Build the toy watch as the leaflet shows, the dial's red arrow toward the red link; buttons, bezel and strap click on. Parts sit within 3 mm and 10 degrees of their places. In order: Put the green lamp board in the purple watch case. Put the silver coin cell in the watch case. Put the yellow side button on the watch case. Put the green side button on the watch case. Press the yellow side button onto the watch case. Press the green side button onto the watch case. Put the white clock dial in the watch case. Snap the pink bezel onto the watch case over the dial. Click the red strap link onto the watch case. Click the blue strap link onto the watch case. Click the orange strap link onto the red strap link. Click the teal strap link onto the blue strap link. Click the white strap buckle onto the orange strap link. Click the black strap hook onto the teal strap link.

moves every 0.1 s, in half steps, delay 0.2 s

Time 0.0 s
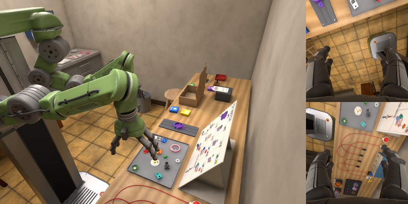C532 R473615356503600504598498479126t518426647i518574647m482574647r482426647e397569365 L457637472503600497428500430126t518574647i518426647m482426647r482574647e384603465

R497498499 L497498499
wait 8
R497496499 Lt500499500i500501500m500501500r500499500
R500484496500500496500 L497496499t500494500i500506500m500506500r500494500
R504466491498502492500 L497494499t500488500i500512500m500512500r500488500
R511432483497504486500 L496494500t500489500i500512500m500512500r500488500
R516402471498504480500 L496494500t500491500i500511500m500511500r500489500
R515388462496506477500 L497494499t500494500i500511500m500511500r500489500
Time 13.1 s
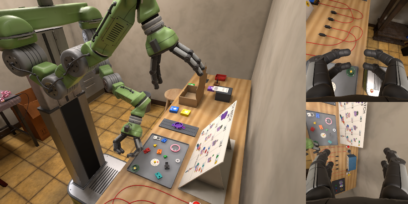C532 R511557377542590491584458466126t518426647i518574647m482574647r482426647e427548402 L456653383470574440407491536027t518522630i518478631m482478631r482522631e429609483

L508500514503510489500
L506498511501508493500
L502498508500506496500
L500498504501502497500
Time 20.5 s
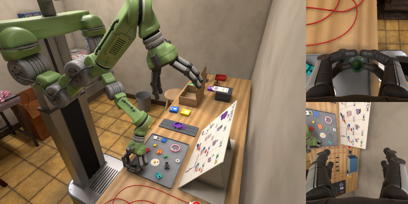C532 R511567377542590491584458466126t518426647i518574647m482574647r482426647e427558402 L460684388476587456412500547004t518513628i518493627m482481630r482520631e430622479

L505470509500496500500
L515460519500488500500
R497498504 L537462541500476500500
L560472567500460500500
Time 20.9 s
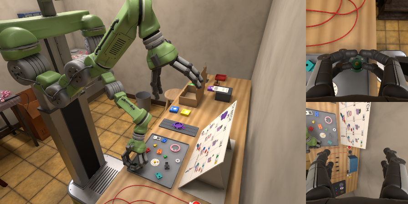C532 R511567376542590491584458466126t518426647i518574647m482574647r482426647e427558402 L460680389477587456411500546003t518512628i518493627m482481631r482520631e430621480

L574484585500450500500
L581494592500446500500
L583500593500444500500
L584500595502442499500
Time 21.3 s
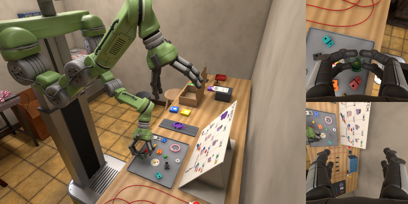C532 R511567377542590491584458466126t518426647i518574647m482574647r482426647e427558402 L473674402489586451402500521003t518512628i518493627m482481631r482520631e427621490

L584500595502442499500
L584500595502444499500e492508527
L585500597502444499500e495508521
L585500599501442497500e500504516
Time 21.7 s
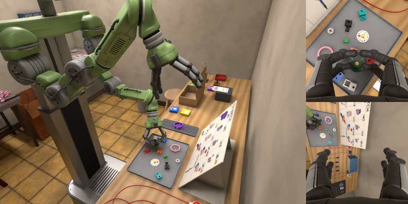C532 R511567377542590491584458466126t518426647i518574647m482574647r482426647e427558402 L492674422510586451402499478003t518512628i518493627m482481631r482520631e423623500

L585500599501442497500e505500513
L584500598502442499500e514500508
L581498597502444499500e521500505
L577498594502446499500
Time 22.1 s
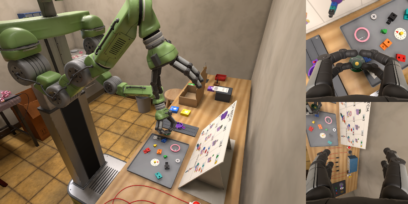C532 R511567377542590491584458466126t518426647i518574647m482574647r482426647e427558402 L511674444529587459420499440003t518512628i518493627m482481631r482520631e423624504

L563504577502456499500
L540512551502470499500
L519516526501484497500
L505514509
